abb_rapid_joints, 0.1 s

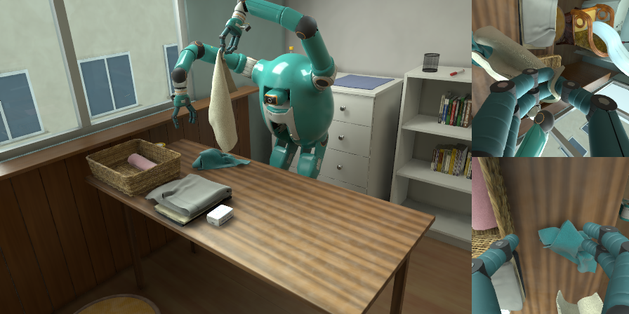R joints 129 62 -114 81 119 -73 -144, 572 -243 973, 1 0 -100, -100 0 -1, 78, tips 0 -48 145, 12 47 146, -12 47 146. L joints 154 43 -77 83 -84 97 73, 489 -16 1320, 64 0 -77, 77 0 64, 0, tips 0 10 145, 12 -4 146, -12 -3 146. Torso joints 435. Base. Camera 1708 1170 1557, -66 -63 -40, -67 74 -6
T_ROB_R: MoveAbsJ [129.0,62.1,-114.3,81.5,118.8,-73.2,-144.4], vmax, fine, tool0;
T_ROB_R: g_MoveTo 78.1;
T_ROB_R: Set_thumb [0.0,-48.1,145.5];
T_ROB_R: Set_index [11.5,46.9,146.2];
T_ROB_R: Set_middle [-11.5,47.3,146.3];
T_ROB_L: MoveAbsJ [153.5,42.8,-77.1,82.9,-84.0,97.2,73.3], vmax, fine, tool0;
T_ROB_L: g_MoveTo 0.0;
T_ROB_L: Set_thumb [0.0,10.3,145.0];
T_ROB_L: Set_index [11.5,-4.2,145.7];
T_ROB_L: Set_middle [-11.5,-3.0,145.9];
Set_torso [435.5];
Set_base [0.0,0.0,0.0];

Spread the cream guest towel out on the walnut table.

T_ROB_R: MoveAbsJ [129.1,62.0,-114.3,81.5,118.8,-73.2,-144.3], vmax, fine, tool0;
T_ROB_R: g_MoveTo 77.9;
T_ROB_R: Set_thumb [0.0,-48.5,145.2];
T_ROB_R: Set_index [11.5,46.6,146.2];
T_ROB_R: Set_middle [-11.5,47.1,146.0];
T_ROB_L: MoveAbsJ [153.5,42.9,-77.1,83.0,-84.0,97.1,73.4], vmax, fine, tool0;
T_ROB_L: Set_thumb [0.0,-0.8,139.9];
T_ROB_L: Set_index [11.5,4.7,142.6];
T_ROB_L: Set_middle [-11.5,4.4,142.6];
Set_base [6.1,31.1,0.0];
